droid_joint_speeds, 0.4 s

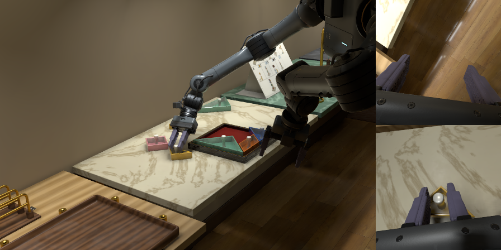R joints 39 44 -60 49 -41 31 -157, 573 -327 53, 41 69 -60, 86 -51 0, 30. L joints 76 57 -107 141 -52 -31 -131, 280 133 199, 15 -35 -93, -92 30 -26, 94. Torso joints 544. Base. Camera 591 1323 770, -4 -93 -36, -100 6 -4

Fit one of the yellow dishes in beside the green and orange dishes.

[-0.02, 0.01, 0.01, 0.02, 0.02, -0.02, -0.01, 0.99, 0.00, 0.00, 0.00, 0.00, 0.00, 0.00, 0.00, 0.00, 0.000, 0.000, 0.000, 0.000]
